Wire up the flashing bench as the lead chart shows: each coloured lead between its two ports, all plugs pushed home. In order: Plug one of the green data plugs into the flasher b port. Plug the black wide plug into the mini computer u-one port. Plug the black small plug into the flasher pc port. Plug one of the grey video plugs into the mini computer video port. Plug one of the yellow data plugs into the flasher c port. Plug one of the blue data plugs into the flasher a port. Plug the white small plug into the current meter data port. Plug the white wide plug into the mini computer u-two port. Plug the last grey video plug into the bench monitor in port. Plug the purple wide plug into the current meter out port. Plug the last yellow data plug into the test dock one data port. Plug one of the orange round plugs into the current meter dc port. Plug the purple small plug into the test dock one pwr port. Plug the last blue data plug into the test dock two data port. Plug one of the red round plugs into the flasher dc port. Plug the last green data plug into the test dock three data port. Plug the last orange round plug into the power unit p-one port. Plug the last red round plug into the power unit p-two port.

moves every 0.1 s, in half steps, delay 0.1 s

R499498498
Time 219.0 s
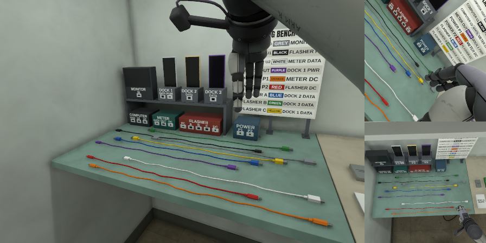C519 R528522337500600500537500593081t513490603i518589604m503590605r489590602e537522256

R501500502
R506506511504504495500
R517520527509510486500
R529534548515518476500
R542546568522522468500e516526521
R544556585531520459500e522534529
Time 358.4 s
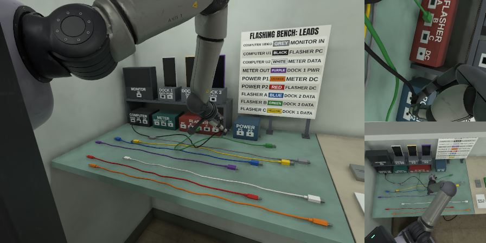C519 R538573431569571509487500599002t512530605i513551606m505537555r492535549e519471375

R419498540500450500500
R421498539500450500500e507512496
R420498542500450500500
R422500541501450502500
R422500541500450500500
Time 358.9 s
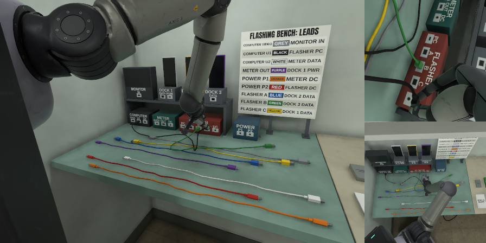C519 R522573440562572532454500589002t512530605i513551606m505537555r492535549e520473375

R422500541500450500500
R422502541500450500500
R422502541501450502500t502510497i501490497e514534493
R422506541501448502500r500501499e518546491
R426508543501450502500t502512497i502489497e517552493
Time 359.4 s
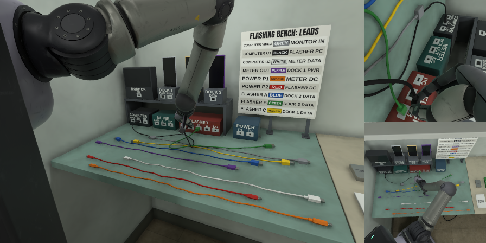C519 R506573448548572551427500568002t512530605i513551606m505537555r492535549e521477375

R430510548500450500500t502513496i502487496m500501499e516564496
R446514553500460500500t502514495i502486495r500500499
R472518558500470500500t502516494i502484494m500501499
R493518547t502517494i503483494m500500499
R504512529
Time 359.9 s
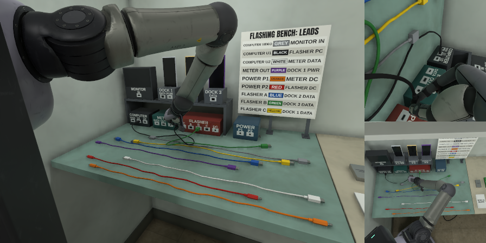C519 R494576459531572562410500544001t512530605i513550606m505538554r492536548e523488376

hold
Rt503512496i502487496r499501499
Rt502509497i501491497
Rm500500501r500500501
hold
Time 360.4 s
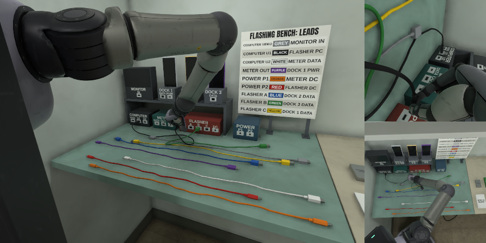C519 R495578462530572563410500543002t512530605i513551606m505538553r491536547e524493376

hold
R500516509498506501500
R506532520496510502500
R510536531496512502500
R513526534
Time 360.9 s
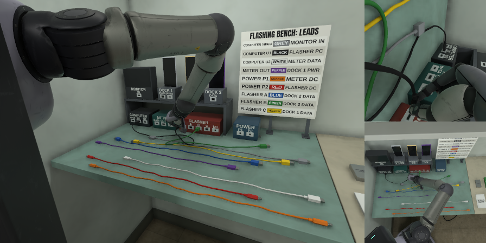C519 R496580463531573561411500546002t512530605i513551606m505538554r492536548e522493379

R509510527
hold
hold
hold
hold
hold
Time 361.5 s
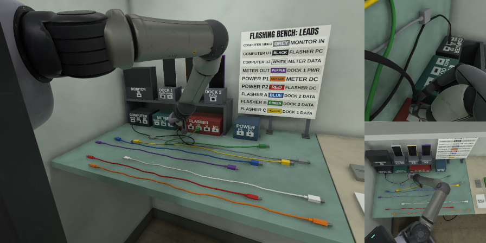C519 R498583468532573560412500548002t512530605i513551606m505538554r492536548e520496383

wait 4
R499500503
R501500506497502499500
R503500510
R503498510
R502498508500500500500
R504498507
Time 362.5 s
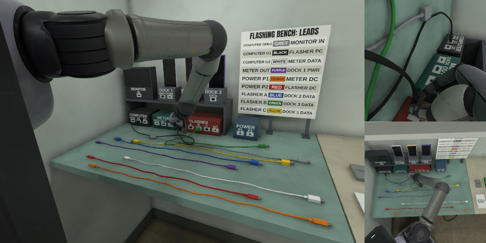C519 R498583469533574559413501549002t512530605i513551606m505538554r492536548e519496384

R503498505
R501498506t501510497i501489496
R501498506t502512497i502488496
Rt501513496i502486496m500500499r500500499
Rt501515495i503486495
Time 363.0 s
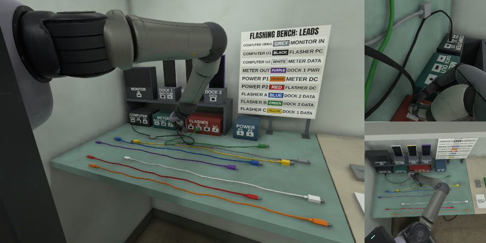C519 R499583470533574559412500548002t513530605i513550606m505538554r492536548e519497383

Rt500516494i502484494
Rt500517494
Ri502484494
Rt502524489i505476489
R504498507t503531484i506470484
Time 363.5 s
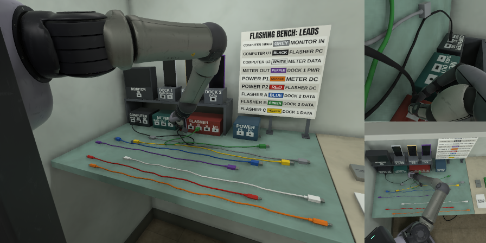C519 R499583470533574559412500548001t513530605i513550606m505538553r492536547e520497383

R505498509t503532484i506469483
R507498510
R507500510
R508500511
R508502511
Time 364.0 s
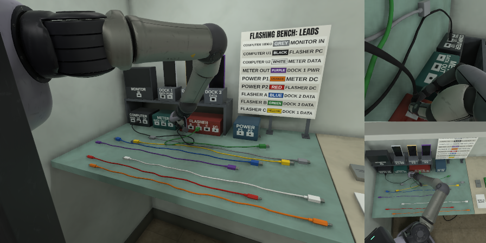C519 R499583470533574559412500548000t514531605i513550606m505538553r492536547e520498383

hold
hold
hold
hold
R508500511t502535480i508465478
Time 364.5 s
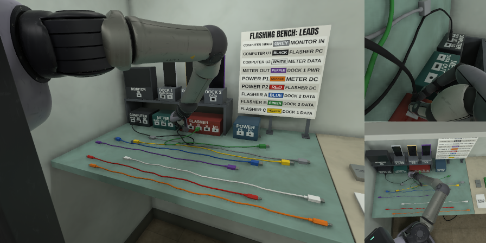C519 R499583470532574559412500548000t515531605i513550606m505538553r492536547e520499383

R511500512t503540474i509461472
R512502514i509460471
Rt503540473
R511504512t503539474
hold
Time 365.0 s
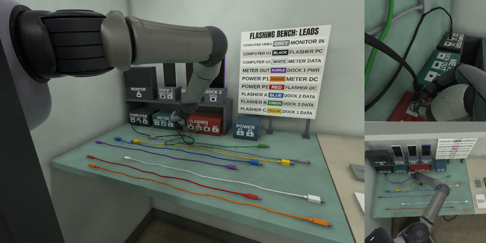C519 R500583471532574559412500548000t514534604i513552606m505538553r492536547e520500383

R507500510t504537476i509457470
hold
hold
hold
hold
R503500505t502531482i507461476
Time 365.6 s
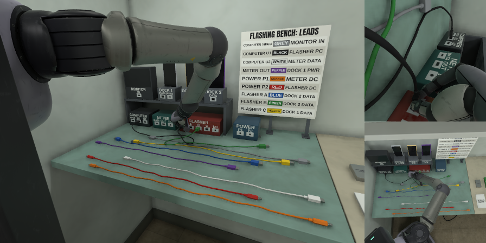C519 R500583471532574559412500548000t513534604i514552606m505538553r492536547e520500382

R500500500t501527486i506465481
R495500496t500524489i505468484
R496500493t500522490i504470486e500490500
R496500493t501522490i504473487e503498496
Rt502522490i504475488e503502496
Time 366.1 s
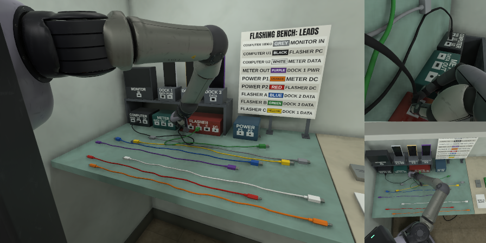C519 R500583471533574559412500548000t511532605i514551606m505538553r492536547e520498383

Rt502521491i504476489
Rt502520492
Rt502519492i504477490
hold
Rt501510497i502488496
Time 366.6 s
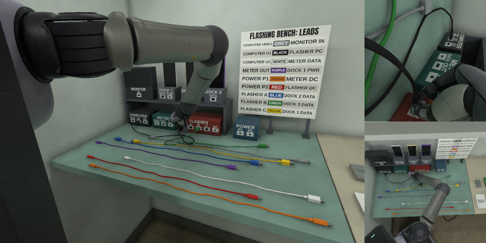C519 R500583471533574559412500548000t511531605i513551606m505538553r492536547e520499382

Rt499500500i499500500
Rt500498500i499501500
Rt500497500i499502500
Rt500496499i499503499
Rt501492500i500506499m500500502r500499502
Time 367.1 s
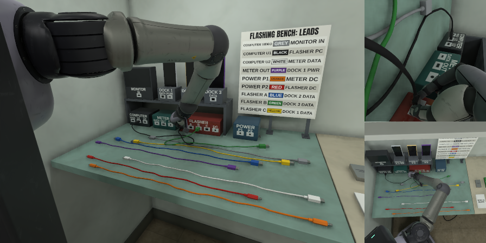C519 R500583470533574559413500548004t511529605i513554606m505538553r492536547e520499382

Ri500505499m500500503r500499504
Rt502496500i500502499m500499503r500499504
Ri500498500m500499506r500499505
Rm500499506r500499504
Rm500499504r500499504
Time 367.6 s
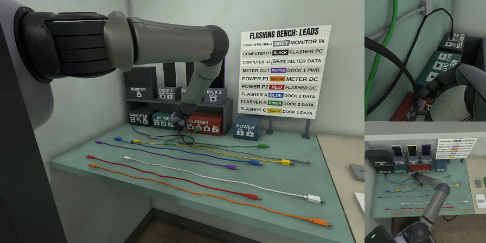C519 R500583470533574559413500548012t512523604i513558605m505536558r492534553e520499382

Rm500500502r500500502
Rm500500502
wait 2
R492478489
R486460478m500501500
R476440458
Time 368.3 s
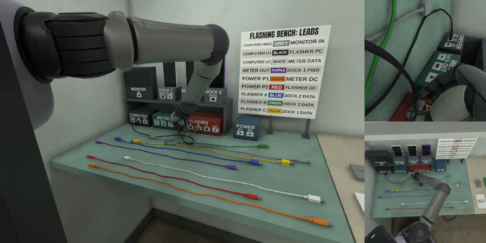C519 R499582470533574559412500548011t512523604i513556605m505536562r492534555e520498382

R469434442
R463430425
R458434411t500496500i500503500e505408457
R458438407t500495500i500505500e498414458
R458446407e492420463
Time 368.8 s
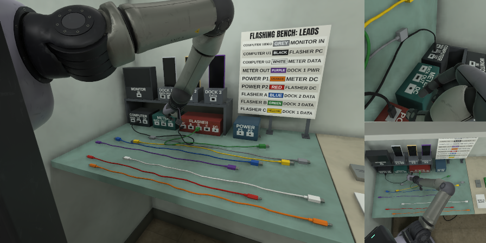C519 R493569457533574559412500548013t512521604i513558605m506537562r492534555e522482377

R465456419
R470464434
R480476458e485458492
hold
hold
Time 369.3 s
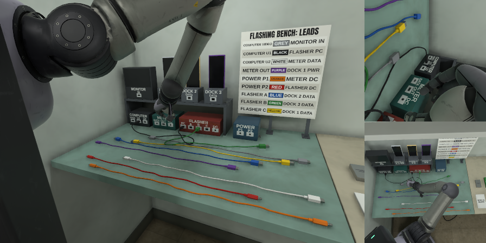C519 R487561443533574559413500548019t512518604i513561605m506537562r492534555e520469371

hold
hold
hold
R512504498498506501500
R557522493490524503500
R625544480481550503500
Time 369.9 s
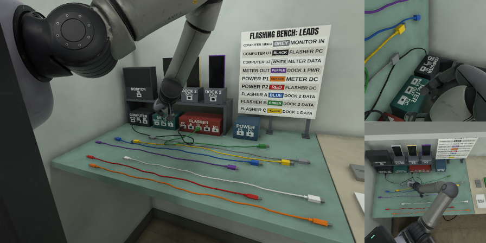C519 R487561442533574559413500549019t512518604i513561605m506537562r492534555e519467371

R704564459473582505500
R775566426471610504500
R828550389476632501500
R852514354488644495500e494490501
R843474327500642487500
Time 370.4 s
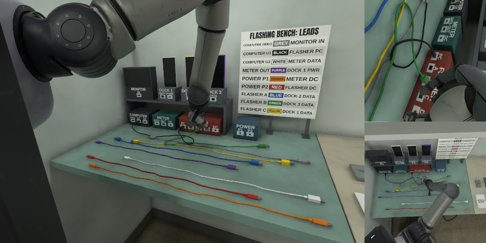C519 R528573433553582521451509587019t512518604i513561605m506537562r492534555e520467370

R804442318511630478500
R745424329517608476500
R677428360517580476500
R609444407511552483500
R555468449
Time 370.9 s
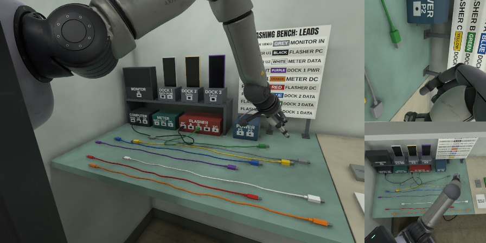C519 R586565399559577476532504595019t512518604i513561605m506537562r492534555e519466368

R521484480502512495500
hold
hold
hold
R498502501
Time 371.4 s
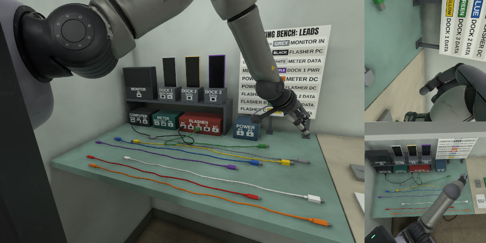C519 R594561392559575471544500590019t512518604i513561605m506537562r492534555e519465368

R501516506e502518517
R503536514e508538528
R507558521
R508574523
R507572519502500499500
